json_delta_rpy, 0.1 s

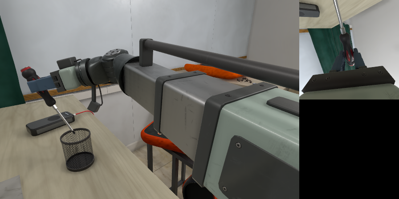R -32 802 1024, -72 67 -21, -68 -73 1, 29. Camera -79 277 1133, 58 74 -34, 78 -62 -2

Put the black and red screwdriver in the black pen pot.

{"arm": {"position": {"x": 3.0, "y": -2.8, "z": -13.7}, "grip": 0.00}}
